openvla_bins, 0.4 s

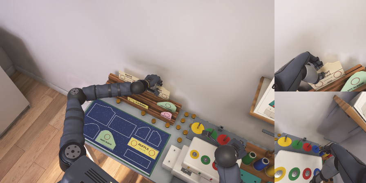R 378 262 990, 2 55 83, 80 -51 32, 96, tips 15 -12 123, 21 106 124, 4 106 125, -13 107 122, -28 104 102. L 124 -26 1380, 33 40 85, -47 86 -22, 8, tips 15 -35 124, 24 -58 126, 6 -57 126, -10 -40 66, -21 -39 59. Camera 2085, -2 -55 -83

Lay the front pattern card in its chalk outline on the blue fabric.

128 128 128 128 128 128 255 128 128 128 128 128 128 128 128 128 128 128 128 128 128 128 126 130 126 114 122 132 0 128 124 128 128 133 128 128 131 128 128 128 128 128 128 128
